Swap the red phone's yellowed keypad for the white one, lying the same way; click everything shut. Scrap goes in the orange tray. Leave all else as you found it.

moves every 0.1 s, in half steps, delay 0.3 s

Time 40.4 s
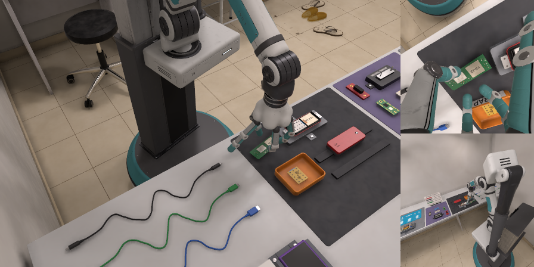C549 R544691407500600500566500425045t500470647i612464630m518525646r482525647l388464630e498582485

R499510501
hold
hold
Rt500502500m499499500r501498500
Rt500505500m497496500r503496500
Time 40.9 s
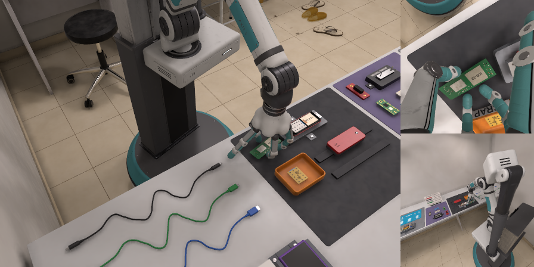C549 R544698407500600500566500425045t500470647i612464630m518525646r482525647l388464630e499583482

Rt500505500r503496500
Rt500505500m497496500r503496500
Rt500504500m497496500r503496500
Rt500504498m498497498r502497498l501500501
Rt500505497i498501502m498496498r502496498l504501503
Rt500508497i497501503m497495498r503494498l504501504
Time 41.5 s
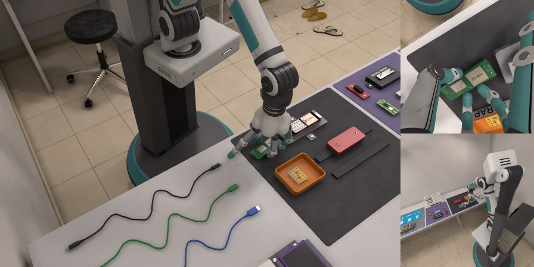C549 R544698407500600500566500425036t500475647i612464630m515521647r485521647l388464630e499583482

Rt500506498i497501503r503495498l504501504
Rt500504498i497501503m498496498l506502504
Rt500505498i497501503m497496498r503495498l503501503
Ri496501503m497495497r503495497l502501502
R499492501t500507497r503494497l499500499
R499480501i497501502m496494497r504493497l500500499
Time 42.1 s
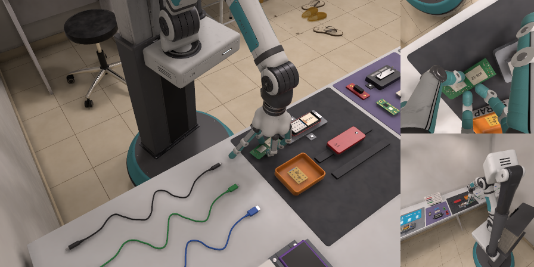C549 R544697407500600500566500425027t500480645i609465633m513518646r487518646l393465634e499583482

R500458503t500509496m496493497l501500501
R507442507499502499500t500509495i501500500m495493496r505492496l505502504
R534444523499506499500t500510495i501500499m495492496l506502504
R562460540500510500500m495493496l504501503
R582478551501512501500i498500501m496493496
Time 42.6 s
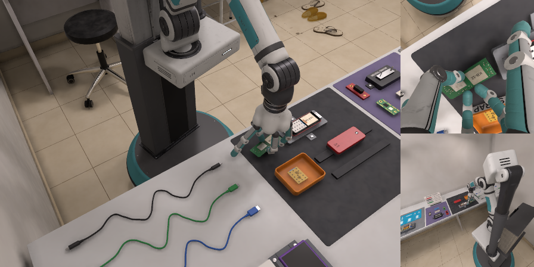C549 R544693407500600500566500425026t500479646i600468640m512518645r488518646l397466637e498582484

R589492559500512500500t500509495i495501503l502501501
R589500559501512499500r504493496l500500499
R579502554501510499500t500509496i496502503m496494497l499500500
R553510537501508499500i497501502l503501502
R527518519t500509495i498501501l505502503
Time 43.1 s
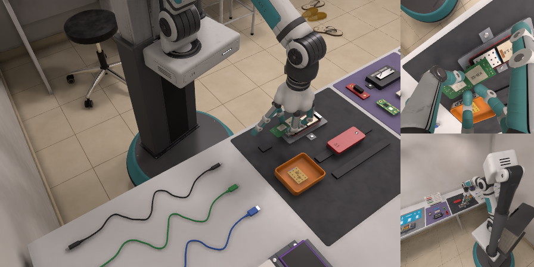C549 R561685417499600499559500419026t500480646i599468640m512517646r488518646l401468641e501581489

R507514504t500509495i500500499l504501502
Rt500508496i500500499m497494497r504494497
R497500500t500507496i498501501m497495497r503494497l502501501
Ri495502502l503501501
hold
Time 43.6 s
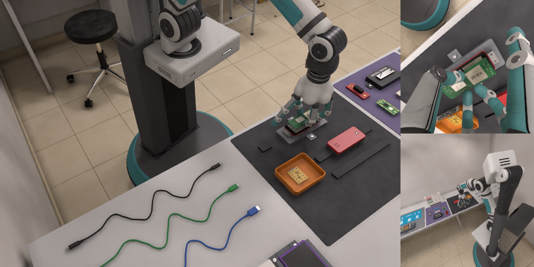C549 R574688425500600500554500416026t500480646i594470643m512518646r488518646l406470643e507583490

Rt500508496m496494497r504493496l503501501
R497500500t500510495m496493496r505492496l502501501
R499508499500502503500t500511495m495492496
R499514499
R499516499
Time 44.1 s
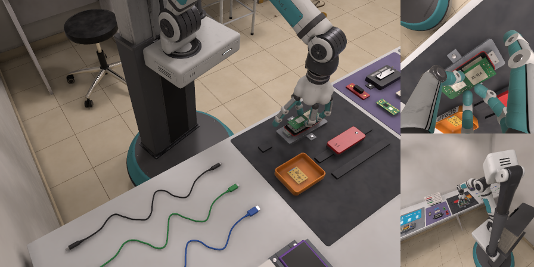C549 R574688425500600500555500416026t500479645i589471645m512517646r488518646l410471644e507583489

R497512500t500509495m496493496
R497506500t500508496m497495497r504494497
R497502500t500506496i502499499m498496497r503495497l498499499
R497500500t500500499i511496494m501500499r499500499l489496494
Rt500493500i515495491m504505500r496505500l481494488
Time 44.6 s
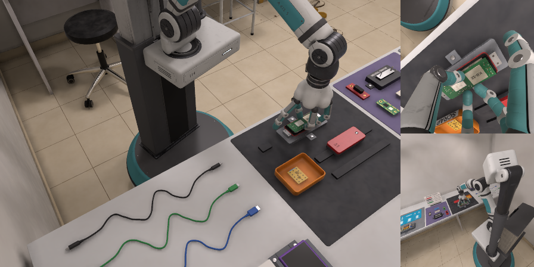C549 R574692425499600500554501416026t500479646i589471645m512517646r488518646l411471645e509584488

Rt500491501i518494488m505507501r494507501l483494488
Rt500491502i514495490m505506502l488496491
Rt500496501i510497492l492497493
hold
hold
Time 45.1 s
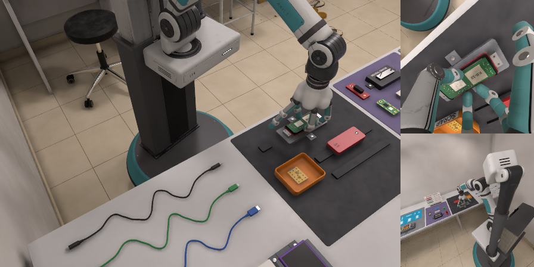C549 R574692425499600500554501416036t500474646i603467637m515521645r485521646l395466636e509584488

R497484500i503499497l499500499
R503468497
R526462486
R553468471t500499500i502499498m501502500r499501500
R577482455500500497500t500495500m503504500r497504500
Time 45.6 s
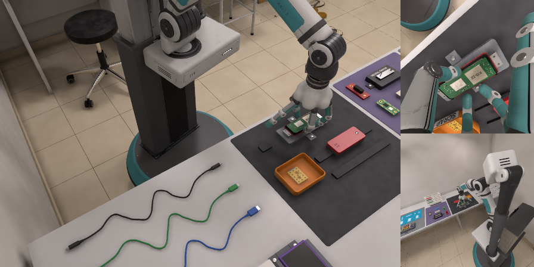C549 R574691425499600500554501416044t500470647i610464632m517524647r482524647l387463629e508584488

R589494448t500492500m505507500r495507500
R589500448t500493500
R581502454
R554510469t500498500
R526518486
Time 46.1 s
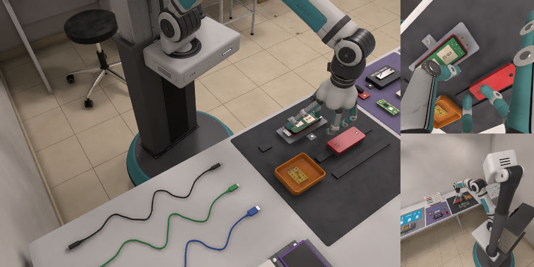C549 R589685416499600500554501416053t500465647i613463629m520527647r480528647l387463629e518591481

R506514494
R499504499
hold
hold
hold
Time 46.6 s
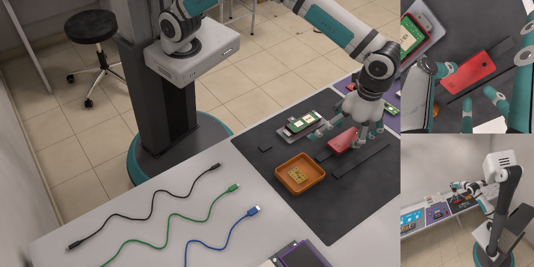C549 R602688409499600500554501416062t500461647i613463629m523531647r477531647l387463629e527602474

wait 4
R497506500
R497518500
R497528500499498499500
R499532501
R499528501
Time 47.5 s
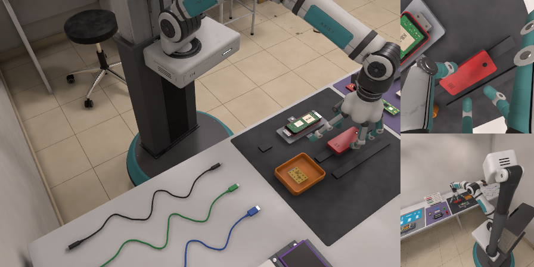C549 R602689409500600500554500416062t500461647i613463629m523531647r477531647l387463629e527602474

R497522500
R497514500
R497508500
hold
R497500500
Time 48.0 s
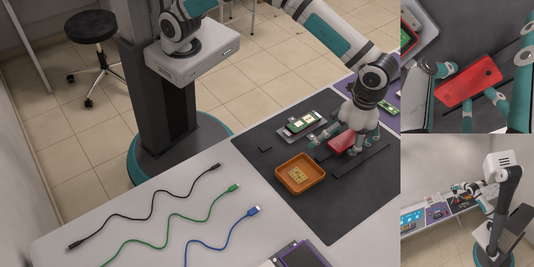C549 R602697409500600499555499416062t500461647i613463629m523531647r477531647l387463629e528603473

Rt500502500m499498500r501498500
Rt500506500m497495500r503496500
Rt500509500r505493500
Rt500505500m496495500r503496500
Rt500500499m499499500
Rt500509496i499501501m495493497r504494497l502501502
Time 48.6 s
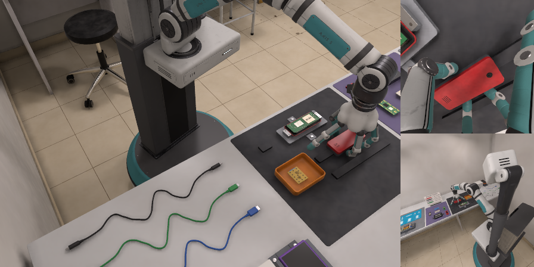C549 R602698409500600499555499416058t500463647i613463629m522530647r478530647l387463629e529603473

Rt500517492i496501504m491488493r508488494l505502505
Rt500523489i493502506m488483490r512484491l506502505
Rt500522490i492502507m489484492r511484492l506502505
Rm491484492l506502505
Ri494502505m491484493r509485493l506502505
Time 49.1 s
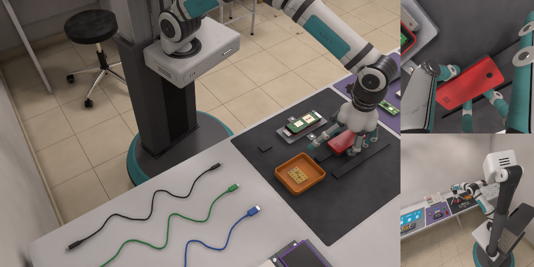C549 R602698409500600499555499416050t500467646i611464631m519527647r481527646l389464631e529604473

Ri495502504l506502504
Rm492484493l506502504
R497496500l506502504
R497490500m492483492r508484492l507502504
R497478500
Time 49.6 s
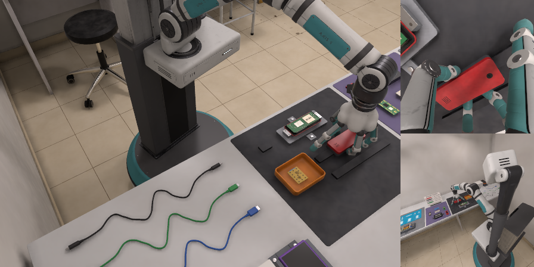C549 R602698409500600499555499416048t500468646i602467639m518526646r482526646l398467638e529603473

R496458501
R489442506r507484493l504501502
R465444518
R439458532
R418476542
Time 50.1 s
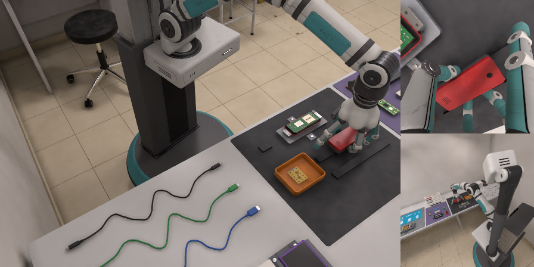C549 R602693409500600499555499416048t500468646i600468640m518526646r482526646l407470643e528602474

R408490549r507484493l502501501
R408498552
R416502546
R442510529m493483493
R470518515
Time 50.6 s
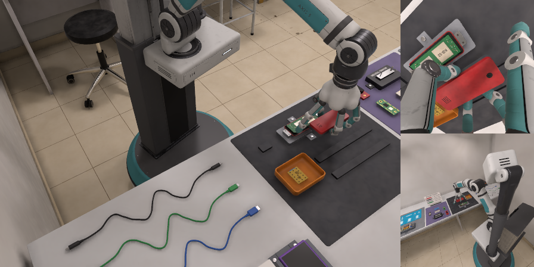C549 R586685418501600499555499416048t500468646i600468640m518526646r482526646l410471645e515588484

R489514506
hold
Rr506483493
hold
hold
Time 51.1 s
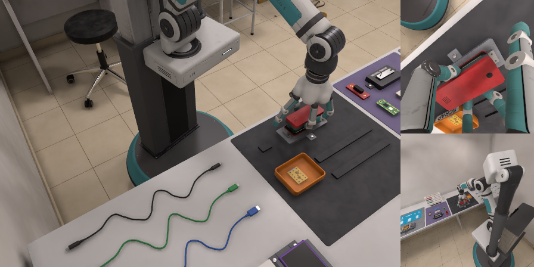C549 R574688425501600499555499416048t500468646i600468640m519526646r482526646l411471645e506582490

R500508500
R501518499503500500500
R500524500
R499522499m494482493r506483493
R497516500
R497508500t500517493m495487495r505488495
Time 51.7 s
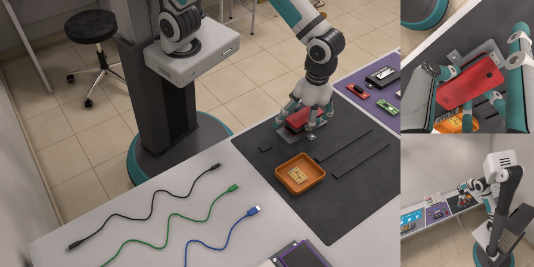C549 R574690425500600501554500416048t500468646i600468640m518526646r482526646l411471645e508583488

Rt500506498m498496499r502496499
Rt500500499m500501500r500501500
Rt500499500
Rm501500500r499500500
Rt500500499m501500500r499500500
Rt500498500m502502500r498502500
